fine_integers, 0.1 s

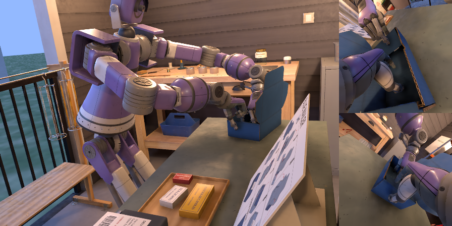R 502 38 61, 24 18 -95, 27 93 25, 26, tips 15 19 125, 16 75 125, 7 44 74, -10 40 66. L 557 153 18, 18 -2 -98, 9 100 0, 38, tips 15 -10 124, 15 -83 125, 7 -43 74, -10 -41 66. Base. Camera 763 -1093 468, -43 86 -28, 90 41 -11
50155,3766,6101,4438,28808,3264,2570,1517,1856,12457,1551,7484,12535,658,4367,7426,-987,4041,6598,55744,15267,1763,1345,29564,-144,3767,1547,-1043,12445,1482,-8274,12550,651,-4348,7408,-980,-4051,6624,0,0,0

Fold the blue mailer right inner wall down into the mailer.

50637,4282,4756,4149,29240,848,2517,1533,1800,12451,1569,7418,12541,656,4367,7435,-985,4041,6607,55849,15499,-150,1424,29628,-217,3618,1147,-1243,12445,1480,-8287,12536,652,-4349,7419,-978,-4051,6634,0,-1,3
